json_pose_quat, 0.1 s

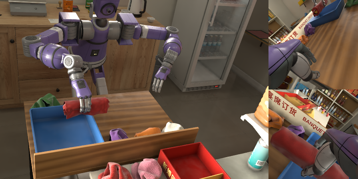R 659 -220 142, 8 8 -99, 99 12 9, 45, tips 20 2 124, 23 62 128, 4 60 129, -13 59 122. L 476 258 88, 13 -12 -98, -69 70 -18, 26, tips 15 -26 124, 21 -68 125, 4 -67 125, -13 -68 122. Base. Camera 1686 -533 927, -75 40 -52, 38 91 16
{"right": {"position": [0.659, -0.220, 0.142], "rotation": [0.005, 0.661, 0.748, 0.057], "gripper": 0.045, "thumb": [0.020, 0.002, 0.124], "index": [0.023, 0.062, 0.128], "middle": [0.004, 0.060, 0.129], "ring": [-0.013, 0.059, 0.122]}, "left": {"position": [0.476, 0.258, 0.088], "rotation": [0.034, -0.379, 0.921, -0.082], "gripper": 0.026, "thumb": [0.015, -0.026, 0.124], "index": [0.021, -0.068, 0.125], "middle": [0.004, -0.067, 0.125], "ring": [-0.013, -0.068, 0.122]}, "base": [0.000, 0.000, 0.000]}

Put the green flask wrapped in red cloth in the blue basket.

{"right": {"position": [0.677, -0.264, 0.141], "rotation": [0.009, 0.661, 0.748, 0.065], "gripper": 0.030, "thumb": [0.021, 0.065, 0.105], "index": [0.018, 0.024, 0.111], "middle": [0.005, 0.037, 0.117], "ring": [-0.012, 0.053, 0.120]}, "left": {"position": [0.475, 0.258, 0.088]}}
